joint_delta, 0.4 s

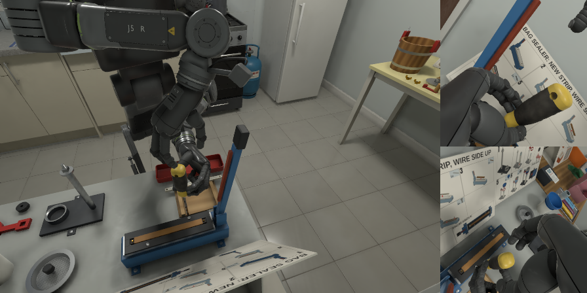R joints 99 2 -100 56 82 -109 135, 559 -68 345, 0 11 -99, 8 -99 -11, 52, tips 15 13 124, 24 81 125, 6 80 125, -10 41 66, -21 39 60. L joints 17 -1 -42 89 136 38 -36, 544 -80 213, 63 -76 -16, -75 -65 12, 20, tips 12 -25 125, 23 -59 124, 6 -61 124, -10 -43 56, -22 -41 51. Torso joints 392. Base. Camera 877 -176 659, -63 38 -68, 52 85 -1

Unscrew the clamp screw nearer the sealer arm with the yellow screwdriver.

R505503451439653488725499t500500500i500500500m500500500l500500500 L505497502492502497502485t503482495i499508497m499508497r500501500l500500500 B500500500
